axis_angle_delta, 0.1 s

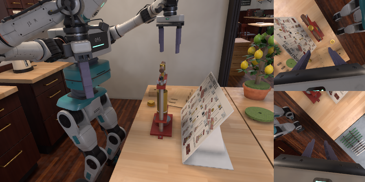R 400 -395 349, 1 0 -100, 77 -64 0, 42. L 529 94 394, 0 0 -100, -98 22 0, 79. Base. Camera 784 -781 571, -43 81 -41, 90 44 -6

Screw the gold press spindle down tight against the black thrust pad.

done
